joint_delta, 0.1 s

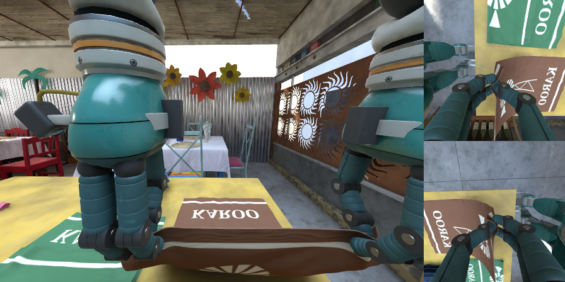R joints 132 63 -126 133 -78 50 81, 329 -164 974, 5 1 -100, -100 0 -5, 0, tips 0 -4 146, 12 5 147, -12 4 146. L joints 137 43 -122 125 -67 45 87, 327 67 980, 5 1 -100, 100 -1 5, 0, tips 0 3 146, 12 -5 147, -12 -5 148. Torso joints 485. Base. Head 0 10. Camera 201 0 1098, 98 0 -17, 0 -100 0

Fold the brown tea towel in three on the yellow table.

R503503501516498500512500t500527483i500478488m500481489 L500504503511506501502500t500474483i500520489m500523487 B500500500
